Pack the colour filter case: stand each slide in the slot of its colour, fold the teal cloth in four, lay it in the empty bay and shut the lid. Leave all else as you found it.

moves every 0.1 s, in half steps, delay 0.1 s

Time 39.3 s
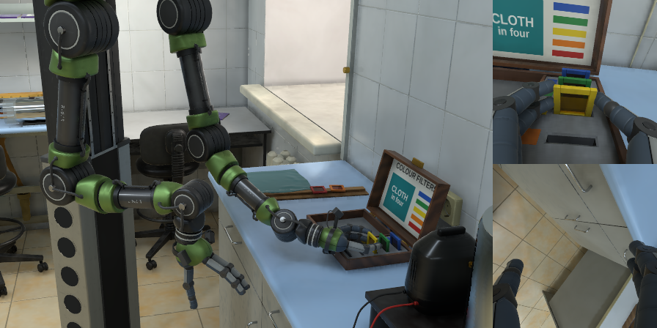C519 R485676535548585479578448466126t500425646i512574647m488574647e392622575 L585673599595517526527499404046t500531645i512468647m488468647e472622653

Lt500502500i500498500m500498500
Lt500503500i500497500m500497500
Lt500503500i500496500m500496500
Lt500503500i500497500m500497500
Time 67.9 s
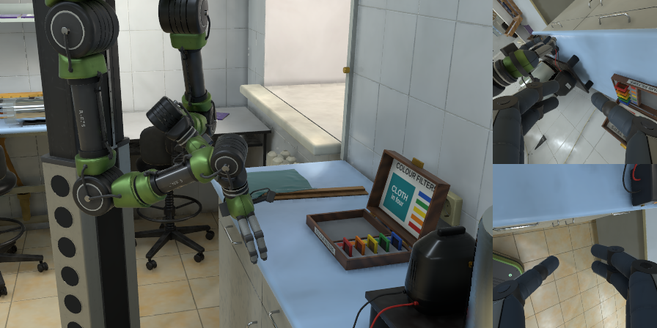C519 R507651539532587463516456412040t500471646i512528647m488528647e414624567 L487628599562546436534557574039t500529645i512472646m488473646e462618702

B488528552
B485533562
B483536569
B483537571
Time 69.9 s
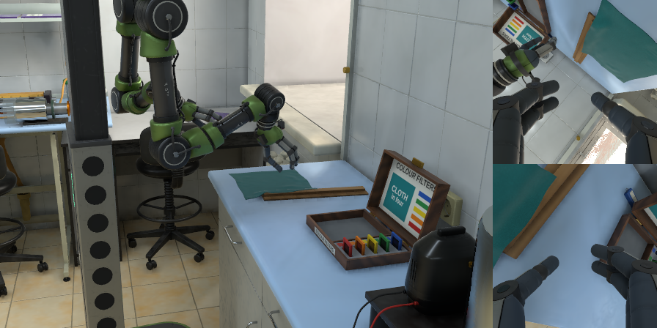C519 R532651690549587494573456447040t500471646i512528647m488528647e445624643 L475628720589545496474558577039t500529645i512472646m488473646e388618775

B500514526
B500506511
hold
hold
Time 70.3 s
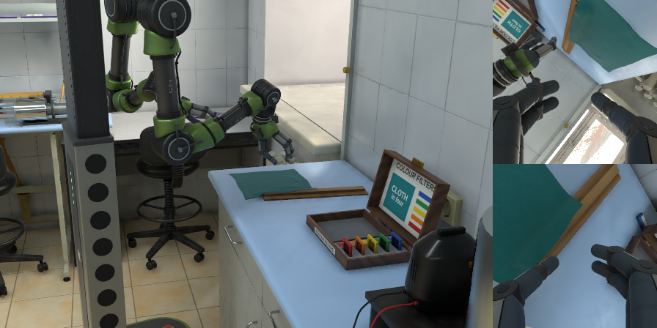C519 R529651703549587498576456452040t500471646i512528647m488528647e446624654 L470628729589545502469558575039t500529645i512472646m488473646e378618780

hold
hold
hold
R511502522504512505500 L524528504472478502500
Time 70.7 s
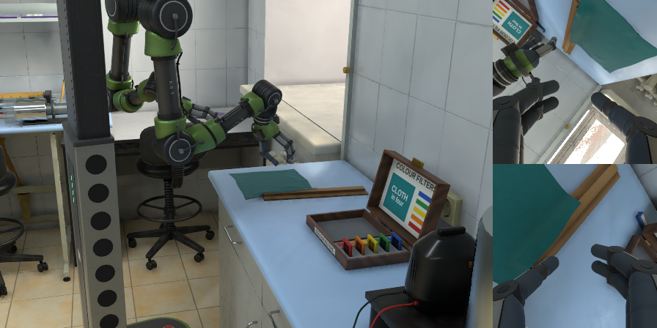C519 R530651702549587498576456452040t500471646i512528647m488528647e446624654 L471628728589545502469558576039t500529645i512472646m488473646e378618780

R526508540509524511500 L553558505445458505500
R536514552514532515500 L573576507425440509500
R540514555513532516500 L575576508423436509500
R537512558513534516500 L567570508426434512500
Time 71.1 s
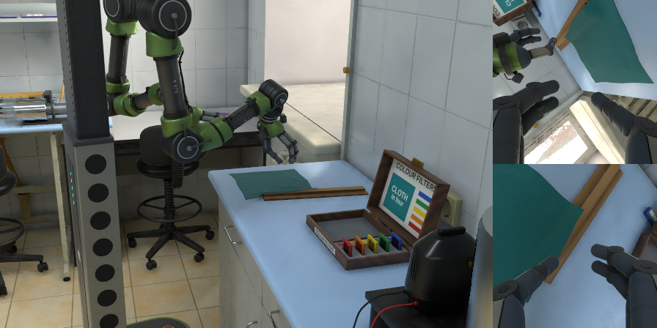C519 R534653709543590496571464440040t500471646i512528647m488528647e452624657 L480638730586550509451576543039t500529645i512472646m488473646e377620772

R532508562513534519500 L560564508430432512500
R528508564513534519500 L551558507434430514500
R526506564512534521500 L545552502436430518500
R526508564512534521500 L537544499439430521500
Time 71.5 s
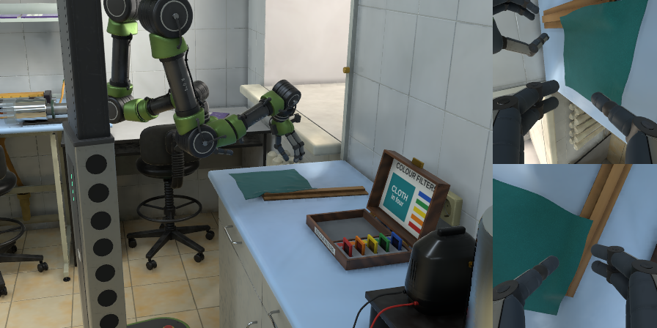C519 R540655720531595495560477424040t500471646i512528647m488528647e462622664 L491650731575562520439578485039t500529645i512472646m488473646e383623760

R523508565512534521500 L534538497445430523500
R521510564511534522500 L527530497448428525500
R517510563509532521500 L521524498452428527500
R515512559508530520500 L514516500453428528500
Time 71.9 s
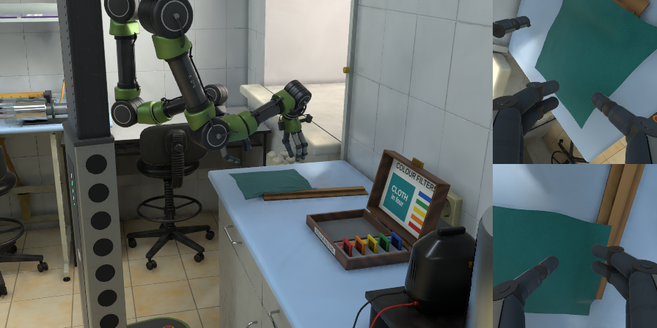C519 R544657732517599496545489411040t500471646i512528647m488528647e471619671 L496657731555580525448556436039t500529645i512472646m488473646e394624754

R510514551507528517500 L512512501458428529500
R508516537505524513500 L507506500459426530500
R504518525502520511500 L504504501461426531500
R501520516501516508500 L503502502460426533500
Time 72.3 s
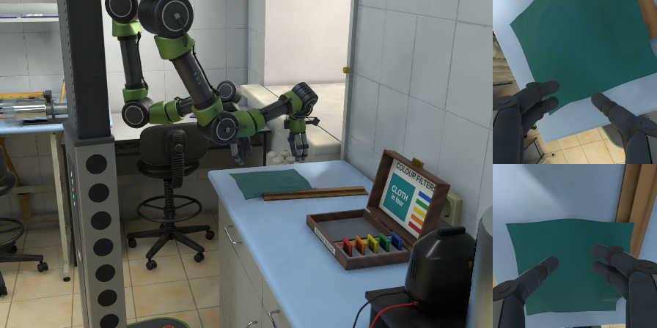C519 R546660741505600498530496405040t500471646i512528647m488528647e478615676 L498660731528594521477528407039t500529645i512472646m488473646e403624752

R501518513501512508500 L503504502463430532500
R499514509501508506500 L503510502469440527500
R499512504 L503516502476454520500
R497510500 L502520501485470511500
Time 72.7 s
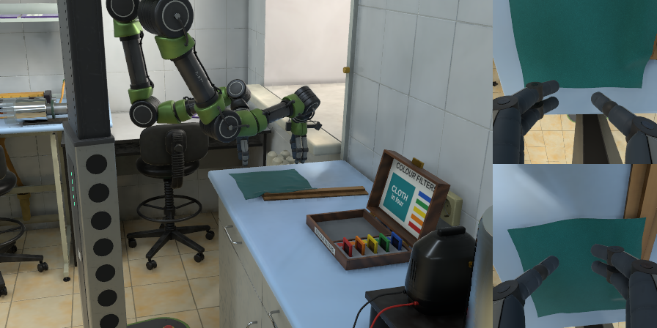C519 R547663743500600498523498403040t500471646i512528647m488528647e480614677 L499661731504600506514506401039t500529645i512472646m488473646e409624752

R498508499 L500520500491484506500
L497514500
R498502499
hold
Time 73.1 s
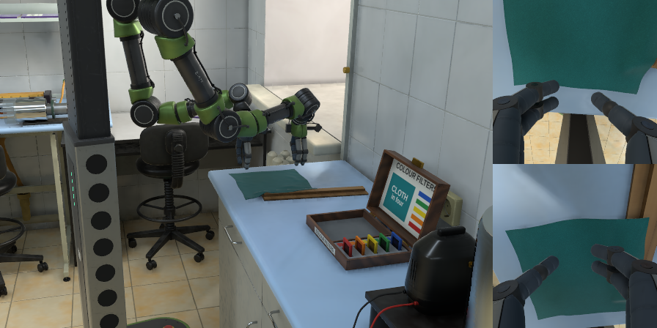C519 R547664743500600498523498403040t500471646i512528647m488528647e480614677 L499664732500600501523501403039t500529645i512472646m488473646e410624752

L498500499
hold
R498504499 L498506499
R505538496501502498500 L504540498
R513574495 L511576495502502501500
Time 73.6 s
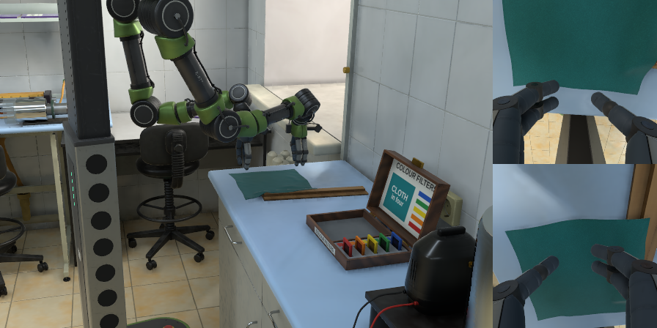C519 R547665743500600498523498403040t500471646i512528647m488528647e480614677 L499665731500600501523501403039t500529645i512472646m488473646e410624752

R513586495 L511586495
R510574497 L508574496
R504550498 L501550498
R498530499t500504500i500496500m500496500 L498532499t500497500i500504500m500504500
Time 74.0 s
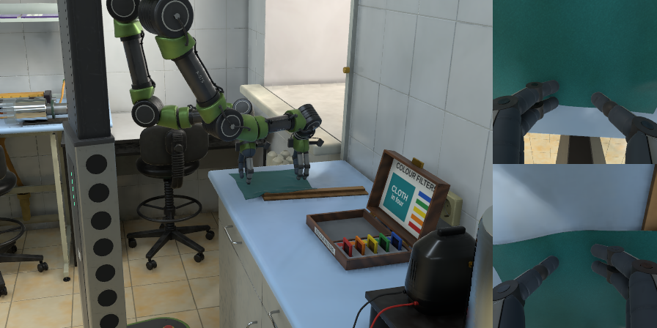C519 R549679742500600498522498403040t500471646i512528647m488528647e481613678 L501679731499600502522502403039t500529645i512472646m488473646e411624752

R497516498t500505500i500495500m500495500 L497516500t500496500i500505500
Rt500505500i500495500m500495500 L497508500m500505500
R497504498t500505500i500495500m500495500 L497504500t500496500i500505500m500505500
Rt500505500i500495500m500495500 Lt500496500i500505500m500504500
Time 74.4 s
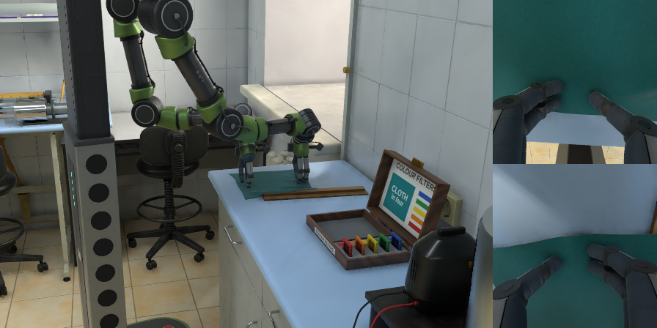C519 R549682742501600499522498403030t500476645i512523647m488523647e482613678 L501682731500600501522502403032t500526645i512477646m488477646e411624752

Rt500505500i500495500m500495500 Li500505500m500505500
Rt500505500i500495500m500495500 Lt500496501i500505500m500504500
Rt500504500i500495500m500495500 Li500505500m500504500
Rt500504500i500495500m500495500 Lt500497500i500505500m500504500
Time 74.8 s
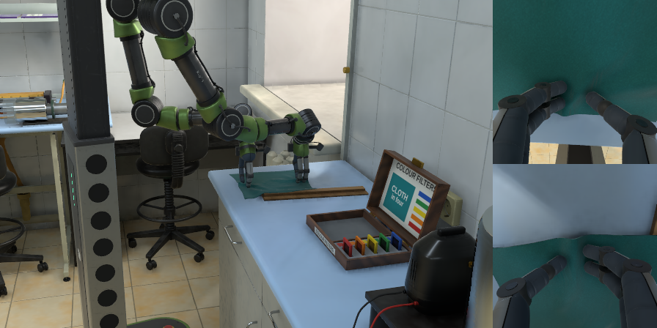C519 R549682742501600499522499403019t500482645i512518647m488518647e482613678 L501682731500600501522501403023t500522645i512482646m488482646e411624752

Rt500504500i500495500m500495500 Lt500496500i500505500m500504500
Rt500504501i500495500m500495500 Lt500496500i500505500m500504500
Rt500503501i500495500m500495500 Li500505500m500504500
Rt500504501i500495500m500495500 Lt500497500i500505500m500504500
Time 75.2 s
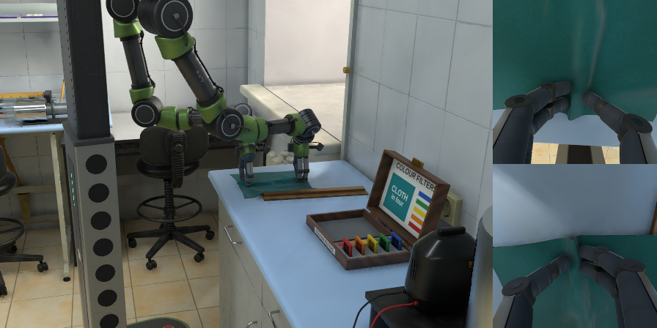C519 R549682742501600499522499403009t500487645i512512647m488512647e482613678 L501682731500600501522501403013t500517645i512488646m488486646e411624752

Rt500505500i500495500m500495500 Lt500497500i500505500m500504500
Rt500505500i500495500m500495500 Lt500497501i500505500m500504500
Rt500505500i500495500m500494500 Lt500497501i500504500m500504500
Rt500505500i500494500m500494500 Lt500497500i500505500m500504500
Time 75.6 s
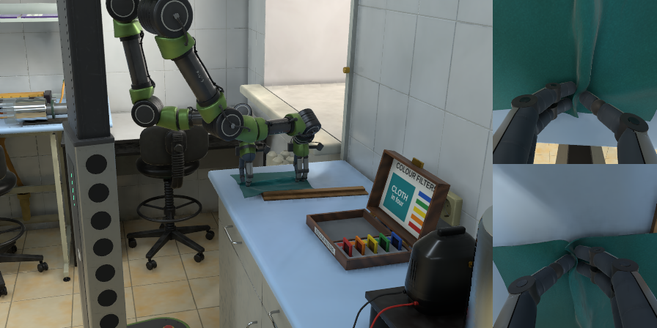C519 R549682742501600499522499403000t500491646i512508647m488508647e482613678 L501682731500600501522502403005t500514645i512493646m488490646e411624752

R497502498t500501500i500494500m500494500 L497502500t500496500i500505500m500504500
R497502498t500503499i500497499m500497499 L497500500t500496500i500505500m500504500
R497498498t500511495i500491496m500491496 L497494500m500505500
R497490498t500518491i500486493m500486493 L497488500t500495500m500505500
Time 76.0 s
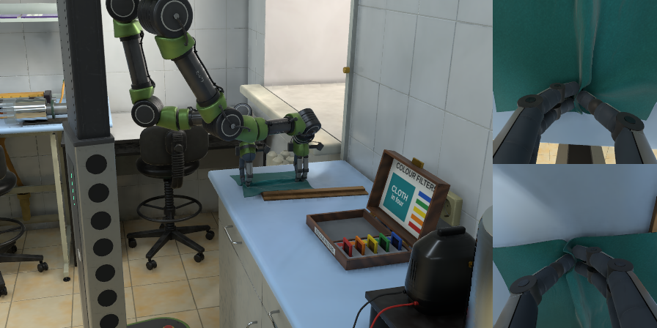C519 R549682742501600499522498403000t500491647i512506648m488506648e482613678 L501682731500600502522502403000t500511646i512497647m488494647e411624752

R496472499t500522488i500483491m500483491 L497472500t500494500m500506500
R496456499 L498458499t500496498i500505498m500504498
R496448499 L498448499t500488494i500511495m500510495
R497450498 L498450499t500481490i500516492m500515492
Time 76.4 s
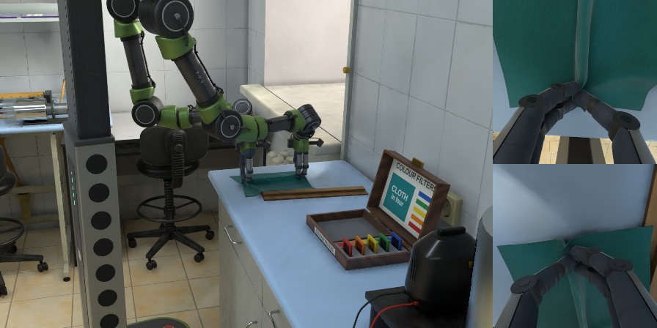C519 R549677742501600498522498403000t500493645i512504647m488505647e481613677 L501677731499600502522502403000t500510646i512497648m488497647e411624752

R497464498 L500466500t500479489i500518491m500516492
R498482499 L500482500i500517491
hold
hold
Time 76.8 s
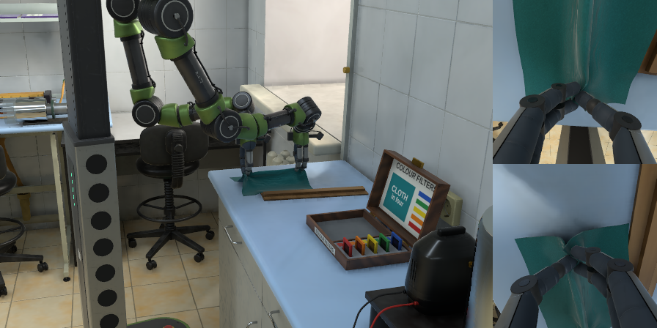C519 R549671742501600498522498403000t500493645i512504647m488505647e480614677 L501672731499600502522502403000t500509646i512498647m488498646e411624752

hold
R497480500 L498482499
R497460498 L500460497498500499500
R499430492494500498500 L501428491492500497500
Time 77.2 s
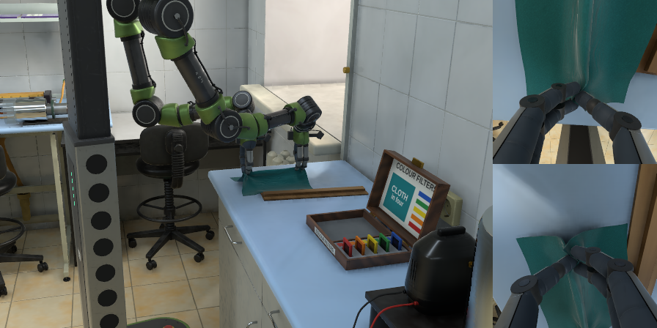C519 R549670742501600498522498403000t500493645i512504647m488505647e480614677 L501670731499600502522502403000t500509646i512498647m488498646e412624752

R498410482488500499500 L504408481488498496500
R503400468481498496500 L508400461479498495500
R507404451476496496500 L509404445475496494500
R512416435470496494500 L512418428469496493500
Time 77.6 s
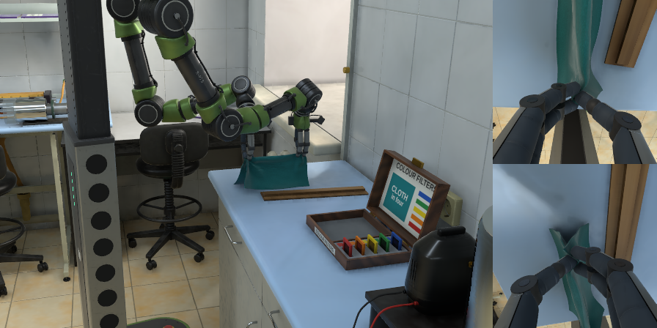C519 R549655738503600491523491403000t500493645i512504647m488505647e481613678 L503654726502600493523493403000t500509645i512498647m488498646e414623752

R514430424469496493500 L513432419467496491500
R512456435473496493500 L511460429470496494500
R509480452481498496500 L506482450479498495500
R504496476 L500498473
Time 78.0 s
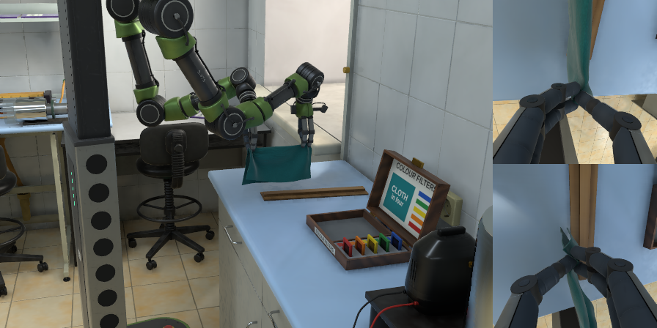C519 R552644726507597475525474407000t500493645i512504647m488505647e483612678 L505644713507597475525474407000t500509645i512498647m488498646e416623751

R502500490496500499500 L498502489494500498500
hold
hold
hold
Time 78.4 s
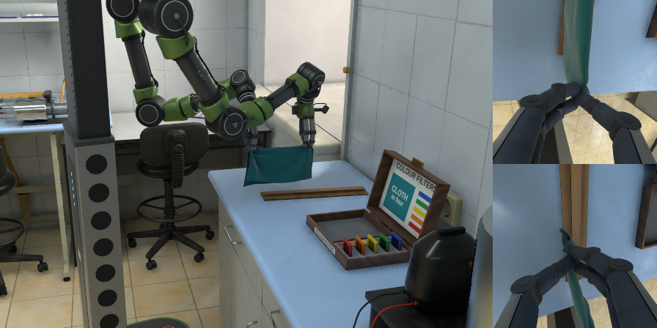C519 R553644724508596472525471408000t500493645i512504647m488505647e484612678 L505644711508596471525470408000t500509645i512498647m488498647e415623751

hold
L498498499
R497498500
hold
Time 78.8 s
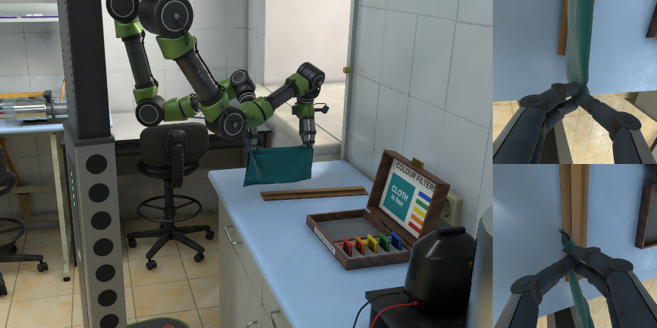C519 R553644724508596472525471408000t500493645i512504647m488505647e484612678 L505644711508596471525470408000t500509645i512498647m488498647e415623751

R494508513 L494508513
R488526535 L488526535
R483546556498500499500 L481546555
R480558567 L480560567
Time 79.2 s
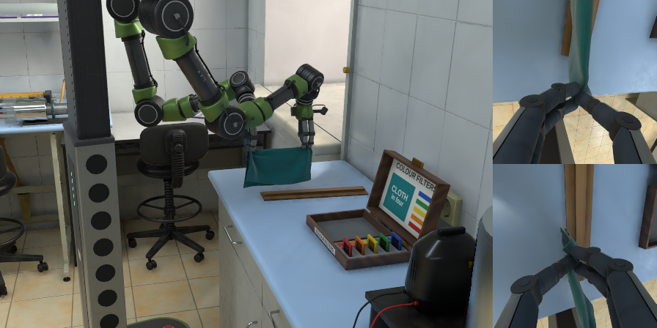C519 R552647727507596472525471408000t500493645i512504647m488505647e483612679 L505647714508596471525470408000t500509645i512498647m488498647e414623751

R479566571497500498500 L479568571498500499500
R479572571497500498500 L479572571496500499500
R478574573495500497500 L478574573494500498500
R478576573494500498500 L477576574494500498500
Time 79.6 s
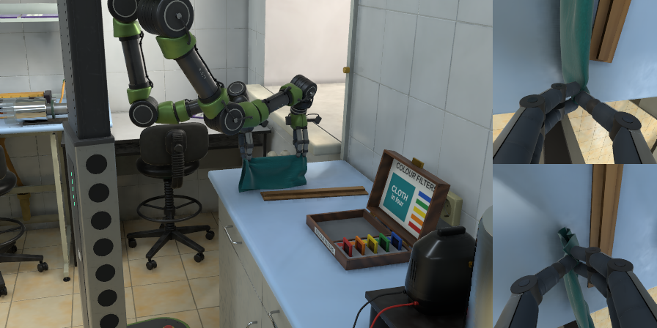C519 R548659740508595469524468408000t500493645i512504647m488505647e482610684 L501659727508595469525468408000t500509645i512498647m488498647e408624753

R478574573494500498500 L477576574494500498500
R478572573494498498500 L478574573494500498500
R480564567495498497500 L480566567494500498500
R483556559497500498500 L481556558495500497500
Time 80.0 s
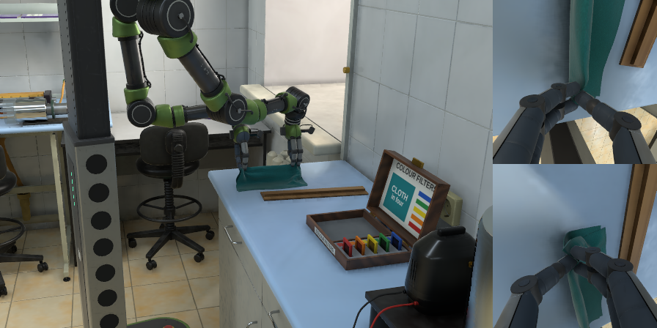C519 R545672753509593465524463410000t500493645i512504647m488505647e484605693 L498672740509593465524464410000t500509645i512498647m488498647e404624754

R485542546497500498500 L486542544497500498500
R490530532 L488532531498500499500
R492518519 L493520520
hold
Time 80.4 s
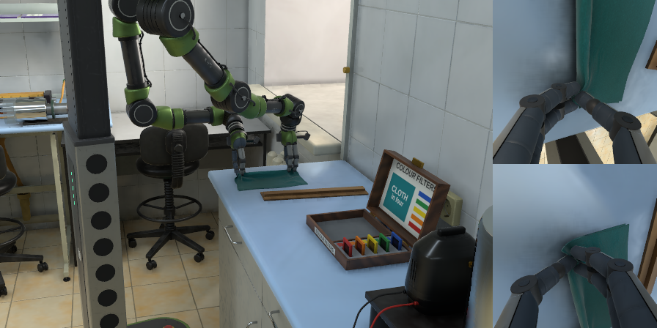C519 R543680761510592462524461411000t500493645i512504647m488505647e487597702 L495680748510592463524461411000t500509645i512498647m488498647e404624755

hold
hold
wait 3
R499498494
hold
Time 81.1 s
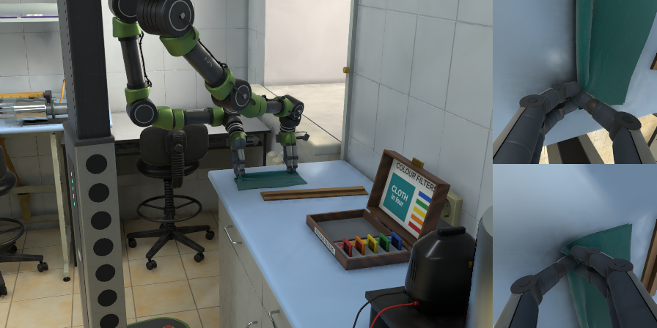C519 R542681762510592463524461411000t500493645i512504647m488505647e487596704 L495681749510592463524462411000t500509645i512498647m488498647e405624755

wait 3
R498498499
Rt500517491i500488493m500486493 Lt500483491i500514492m500512493
R498496499t500505496i500499497m500498497 L498496499t500494496i500501497m500500498
Rt500491499i500512499m500511499 Lt500508499i500487499m500487500
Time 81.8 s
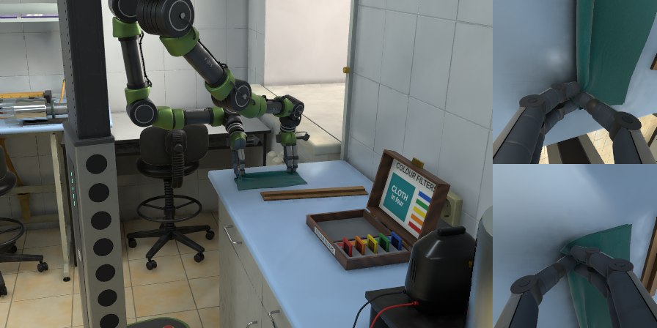C519 R542681762510592463524461411000t500493645i512504647m488505647e487596703 L495681749510592463524462411000t500509645i512498647m488498646e405624755

R498494496t500486501i500516501m500515500 Lt500513501i500483500m500483501
Rt500483501i500517501m500516500 L498496499t500515502i500482501m500482501
R500494497t500491501i500509501m500509501 L498494499t500508501i500490500m500490500
R498486503i500503500 L496488502i500496500m500496500
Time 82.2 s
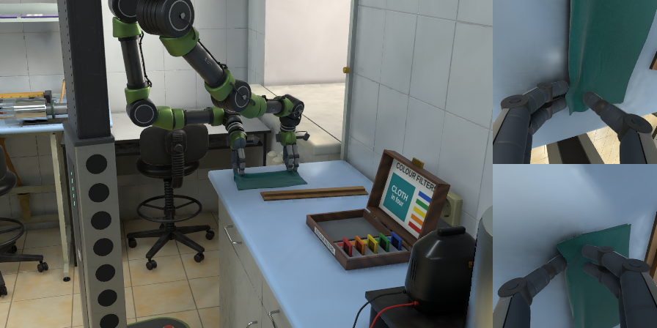C519 R542680761510592463524461411022t500480645i512519647m488519646e487597703 L495680749510592463524462411022t500521646i512482647m488481647e405624755

R496474509 L494476508
R492456514 L494458513
R494438513m500499500 L495438514
R503416500 L497436529504488505500t500509500i500491500m500492500
